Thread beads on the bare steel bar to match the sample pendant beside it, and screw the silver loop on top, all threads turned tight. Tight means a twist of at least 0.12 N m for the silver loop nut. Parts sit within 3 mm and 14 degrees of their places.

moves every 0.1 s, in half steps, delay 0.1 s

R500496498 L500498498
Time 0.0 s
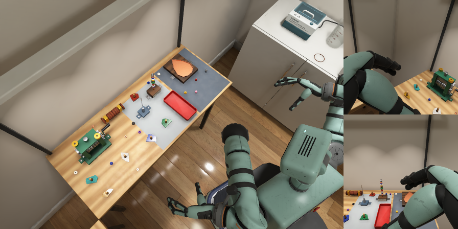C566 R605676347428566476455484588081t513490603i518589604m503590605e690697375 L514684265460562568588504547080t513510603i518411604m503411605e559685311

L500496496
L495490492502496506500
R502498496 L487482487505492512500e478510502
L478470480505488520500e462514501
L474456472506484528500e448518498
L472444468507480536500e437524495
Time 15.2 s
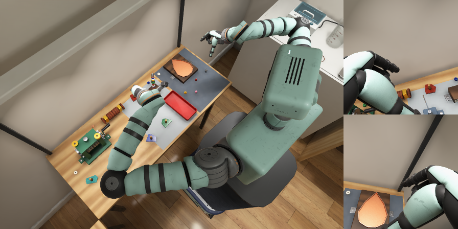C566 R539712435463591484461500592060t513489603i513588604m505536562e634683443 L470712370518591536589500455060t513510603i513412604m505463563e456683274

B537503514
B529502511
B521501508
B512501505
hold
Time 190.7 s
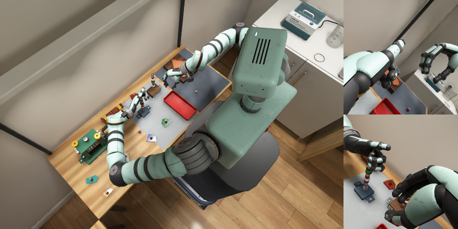C566 R503737393485593466409500541021t513522604i520556605m506556605e586706449 L481745378599500511511500401000t554420567i519453569m504453572e458721285

Lt498499500
L500496502500494500500
L496496504500484500500
L499496508500468500500
L501496512500452500500t499499500
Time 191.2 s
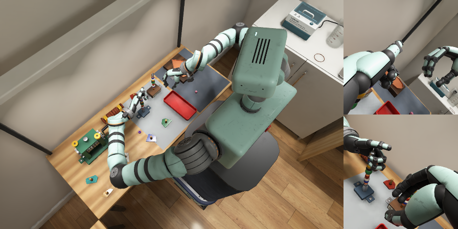C566 R503737393485593466409500541021t513522604i520556605m506556605e586706449 L480745380597500524524500403000t552419567i519453569m504453572e460722280

L503496516500444500500
L503496516500442500500t501500500
L499498516500442500500
L497498516502444498500t502501500
L497498516502442500500
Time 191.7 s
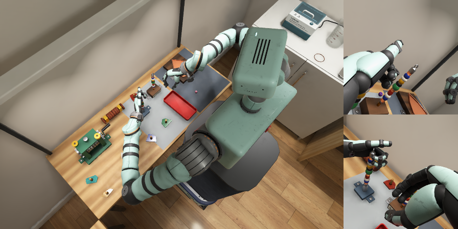C566 R503737393485593466409500541021t513522604i520556605m506556605e586706449 L479745386571500570570500429000t553419567i519453569m504453572e474734268

L495498514500442500500
L493496513500442500500
L493496513502442500500e628572529
L491496513502442500500e644566547
L489496511500440500500e659554566
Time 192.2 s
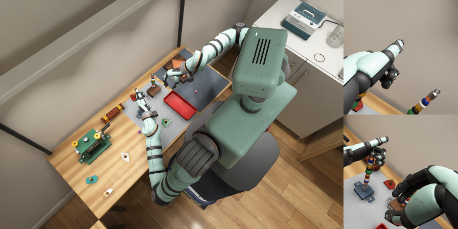C566 R503737393485593466409500541021t513522604i520556605m506556605e586706449 L475745390525500597597500475000t554419567i519453569m504453572e505752272

L489498509500440500500
L486498507500444500500e670510602
L493498509500462500500e610496578
L499498510500484500500i500502497m500502497e539496539
L500498506i500505491m500505490e507500514
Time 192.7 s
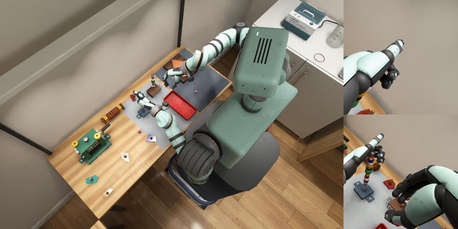C566 R504737393485593466409500541021t513522604i520556605m506556605e586706449 L471745392486501599599500514000t554419567i519454568m504454572e537756290

Li500500501m500505490e500500504
Li500499501m500504492
L502498502i500500499m500500499
Li500501498m500500499
Li500501497m500500498
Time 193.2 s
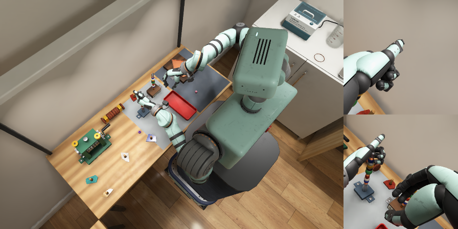C566 R504737393485593466409500541021t513522604i520556605m506556605e586706449 L470745392485501599599500515000t554420567i519456565m505458562e537756291

Li500501496m500500496
Li500501495m500500495
L506496500502510502500i500501495m500500496
L512496499502524502500i500501495m500500495
L516496499500530500500i500500495m500499495
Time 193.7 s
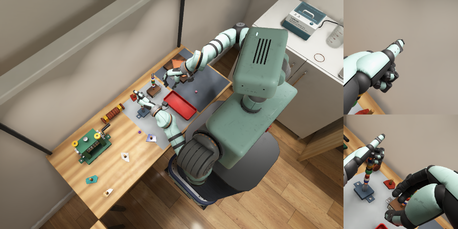C566 R504738393485593466409500541021t513522604i520556605m506556605e586706449 L471745392494500600600500506000t555420567i519456559m505458555e530757286

L518496497500530500500i500500495m500499495
L518496497500530500500i500500496m500499495
L518496497500530500500i501500496m500499495
L520496495502530500500i501499496m500499495
L518496493502530500500i500499496m500498495
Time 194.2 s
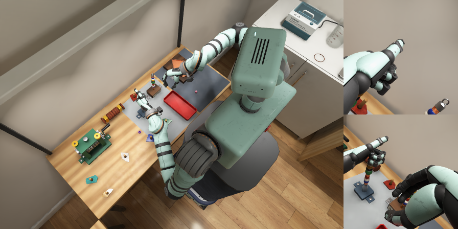C566 R503738393485593466409500541021t513522604i520556605m506556605e586706449 L474746391523500597597500477000t555420567i519457554m505460550e507753273

L518496493500528500500i500499496m500498495
L517496491500528502500i500499496
L517496491500530500500m500498495
L517496489500528500500i500499496
L517496487500528500500
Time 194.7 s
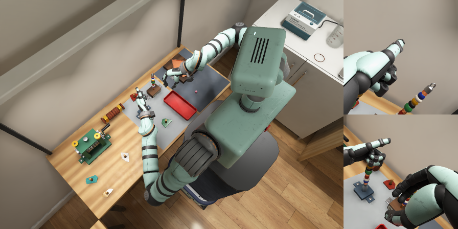C566 R503738393485593466409500541021t513522604i520556605m506556605e586706449 L477746389550500587587500450000t555420567i519458553m505461547e488744268

L517496487500528500500i500499496
L515496485500528500500
L515496485500528500500i501499496
L513496485500526500500e466474507
L513496483500526500500i500499496e471478508
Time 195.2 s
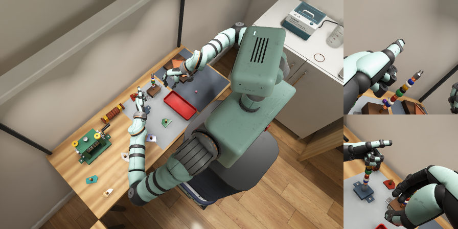C566 R503738393485593466409500541021t513522604i520556605m506556605e586706449 L480746387573500569569500427000t555420567i520459551m505461546e474734268

L511496483500526500500e469476510
L511496483500528500500e471474514
L511496481500528500500i500499496
L509496481500526500500
L507498481500526500500
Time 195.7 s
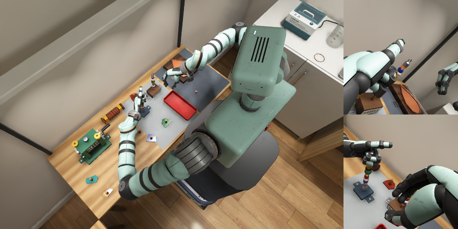C566 R503738393485593466409500541021t513522604i520556605m506556605e586706449 L481745383589499545545500411000t555420567i519460550m505461546e466727273

L506498479500526502500
L505498480500526502500
L503498480500526500500
L503496480500526500500
L501496480500526502500
